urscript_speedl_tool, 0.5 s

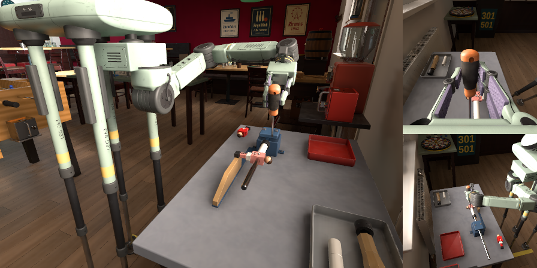R 207 141 637, -37 48 -79, -91 0 42, 32. Base. Camera 1177, 0 36 93, 100 1 0

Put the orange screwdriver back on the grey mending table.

speedl(in_tool([-0.074, -0.064, 0.015, -0.19, -0.77, 0.16]), a=5)
rq_move(254)
set_base([0.000, 0.000, 0.000])
